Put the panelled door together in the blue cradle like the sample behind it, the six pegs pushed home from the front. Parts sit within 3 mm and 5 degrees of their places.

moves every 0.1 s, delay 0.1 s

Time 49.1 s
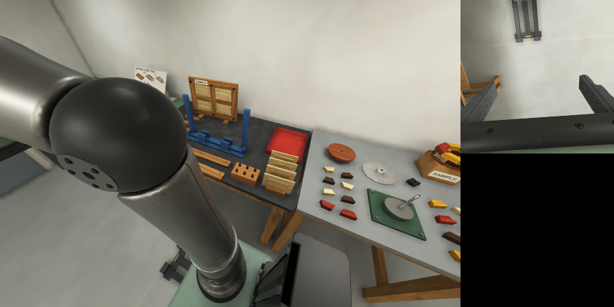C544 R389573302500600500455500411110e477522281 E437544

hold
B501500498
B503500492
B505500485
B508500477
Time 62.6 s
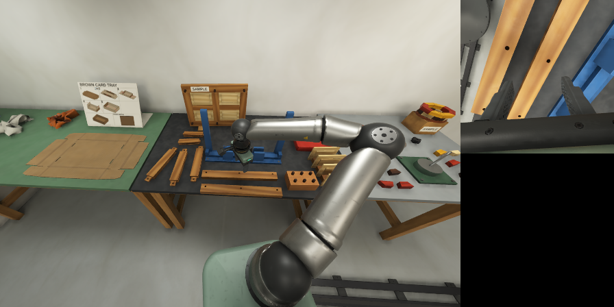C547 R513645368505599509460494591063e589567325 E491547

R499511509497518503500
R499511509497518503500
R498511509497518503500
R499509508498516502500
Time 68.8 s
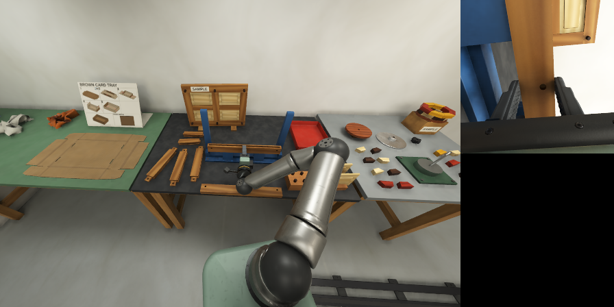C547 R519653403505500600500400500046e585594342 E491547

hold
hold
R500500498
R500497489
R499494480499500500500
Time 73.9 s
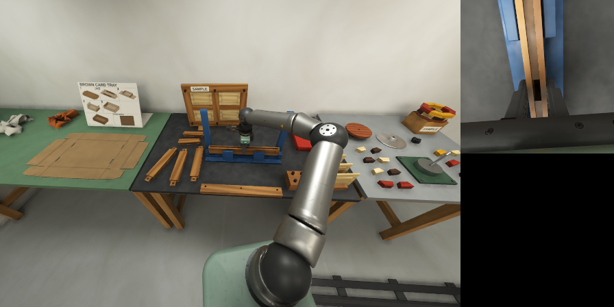C547 R519663409500600500505500600022e577581343 E491547

hold
hold
R500501500500500500522
hold
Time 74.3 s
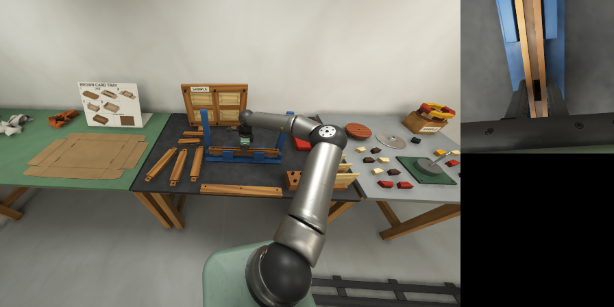C547 R519664409500600500505500600027e577582343 E491547

hold
hold
R500492500
R500478500
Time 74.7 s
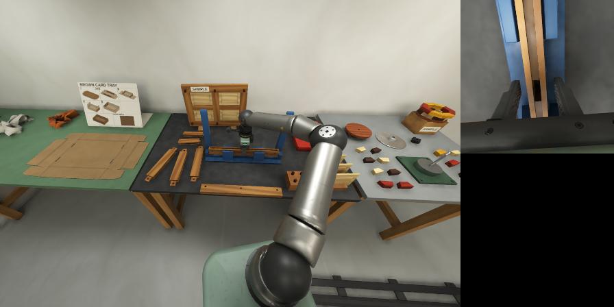C547 R519664409500600500505500600044e577582343 E491547

R493469505501501502500
R480470514501503507500
R467480523502504511500
R459492528504506514500
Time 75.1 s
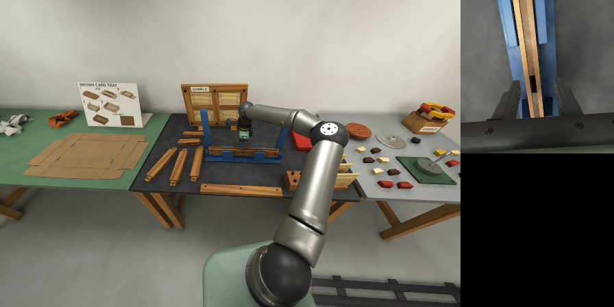C547 R513651413493600502508499600044e573579344 E491547

R455500531504507515513
R455503532504507516500
R454504533504507516500
R455506532505507516500
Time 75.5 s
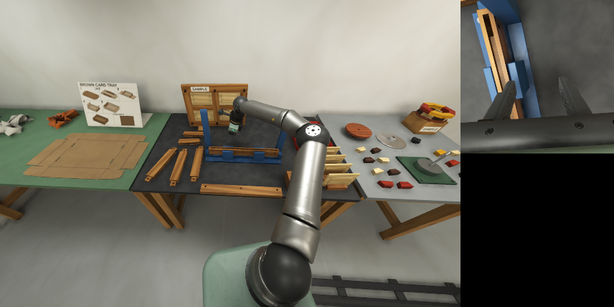C547 R493651427470595509519497598057e565589351 E491547

R455508532505507516500
R456510532504507516500
R456511532504507515500
R456512532505507515500
